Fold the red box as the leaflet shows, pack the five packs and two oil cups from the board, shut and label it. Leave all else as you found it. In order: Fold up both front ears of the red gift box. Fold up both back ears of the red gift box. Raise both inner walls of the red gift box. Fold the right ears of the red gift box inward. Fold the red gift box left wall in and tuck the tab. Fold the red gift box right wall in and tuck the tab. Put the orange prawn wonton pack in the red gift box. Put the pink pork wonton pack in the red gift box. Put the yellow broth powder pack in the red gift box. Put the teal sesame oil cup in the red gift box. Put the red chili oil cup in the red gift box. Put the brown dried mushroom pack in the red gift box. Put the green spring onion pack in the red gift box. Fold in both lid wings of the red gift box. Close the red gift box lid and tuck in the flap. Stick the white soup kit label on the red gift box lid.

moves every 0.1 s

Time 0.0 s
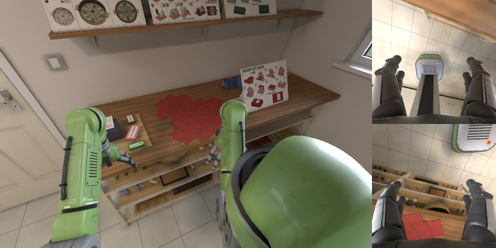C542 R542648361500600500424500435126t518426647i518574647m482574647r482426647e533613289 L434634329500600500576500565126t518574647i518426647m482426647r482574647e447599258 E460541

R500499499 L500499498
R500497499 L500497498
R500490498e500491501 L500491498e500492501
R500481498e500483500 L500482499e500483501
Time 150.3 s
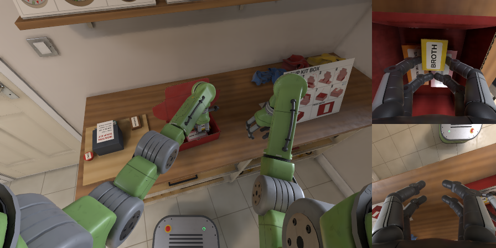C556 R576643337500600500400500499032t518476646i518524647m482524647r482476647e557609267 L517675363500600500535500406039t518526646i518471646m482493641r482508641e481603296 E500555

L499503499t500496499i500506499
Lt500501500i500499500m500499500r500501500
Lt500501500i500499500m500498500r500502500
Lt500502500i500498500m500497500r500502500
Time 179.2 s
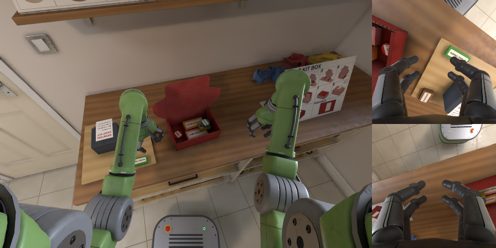C555 R576640337500600500400500499032t518476646i518524647m482524647r482476647e558605268 L459654332500600501424500435063t518540647i518461647m482461647r482539647e454614258 E500555

L468500528499519501500
L468500544500514500500e494493542
L468500553500511500500e492487548
L468499556501510501500
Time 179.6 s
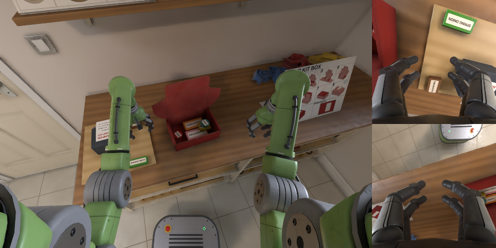C555 R576640337501600500400501499032t518476646i518524647m482524647r482476647e557605267 L446655350500600499413500451063t518540647i518461647m482461647r482539647e451612273 E500555

L468499556501510501500
L470498554502509501500
L472498549502508500500
L479498538502506500500
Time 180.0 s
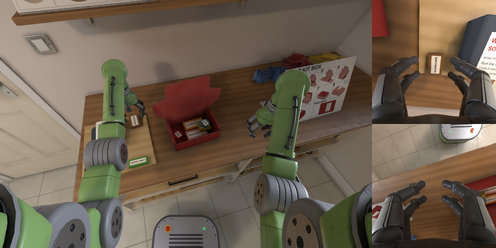C556 R576640337501600500400501499032t518476646i518524647m482524647r482476647e558605267 L436655369500600498408500462063t518540647i518461647m482461647r482539647e445607294 E500555

L485498526502504501500
L493498512
L498499503
hold
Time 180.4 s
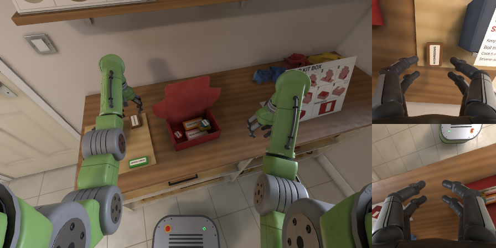C556 R576640337501600500400501499032t518476646i518524647m482524647r482476647e558605267 L431654376500600499406499465063t518540647i518461647m482461647r482539647e443604300 E500555

L501500499501500500500
hold
L500501499
L499508499
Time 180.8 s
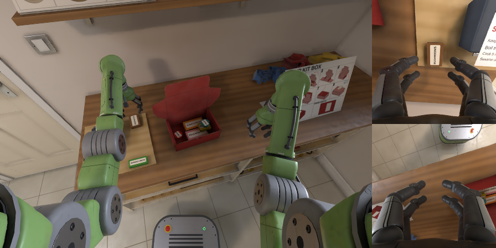C555 R576640337501600500400501499032t518476646i518524647m482524647r482476647e558605267 L432654376500600500406500465063t518540647i518461647m482461647r482539647e443604300 E500555

L499518499e500505499
L499529499
L499535498
L499536499
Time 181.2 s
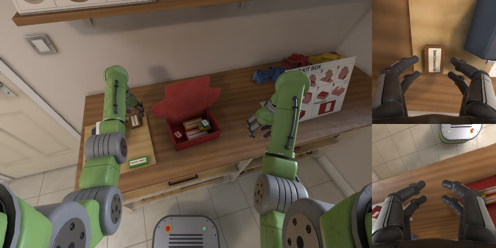C555 R576641337501600500400501499032t518476646i518524647m482524647r482476647e558606267 L431667376500600499406500465063t518540647i518461647m482461647r482539647e443608300 E500555

L499532499
L500523499
L500514498
L500505499
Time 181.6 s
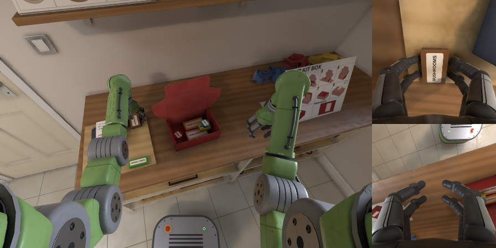C556 R576641337501600500400501499032t518476646i518524647m482524647r482476647e558605267 L431676376500600500406500465063t518540647i518461647m482461647r482539647e443612299 E500555

hold
hold
Lt500497500i500503500m500503500r500497500
Lt500491500i500508500m500508500r500492500
Lt500498500i500502500m500502500r500498500
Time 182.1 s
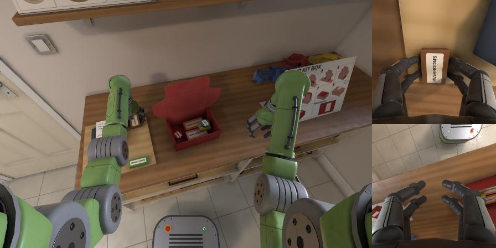C556 R576641337501600500400501499032t518476646i518524647m482524647r482476647e558605267 L431676376500600500406500465056t518536647i518464647m482464647r482536647e443612299 E500555

Lt500494499i500510499m500510499r500490499
Lt500496500i500504500m500504500r500496500
Lt500495500i500505500m500505500r500499500
Li500506499m500506499r500494499
Lt500491498i500514497m500514497r500485497
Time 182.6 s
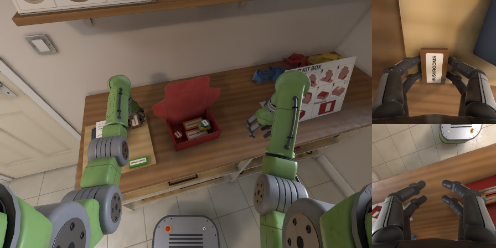C555 R576641337501600500400501499032t518476646i518524647m482524647r482476647e558606267 L431676376500600500406500465048t518532647i518468647m482468647r482533647e443612299 E500555

Lt500486496i500521494m500521494r500478494
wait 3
L500494499
L501486498
L501473498
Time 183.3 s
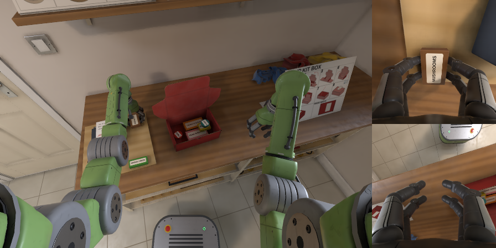C556 R576641337501600500400501499032t518476646i518524647m482524647r482476647e558605267 L431675376500600500406500465046t518531646i518469646m482469646r482531646e443612299 E500555

L502463495
L507459487500498500500
L514464476500496500500
L523476461499494500500
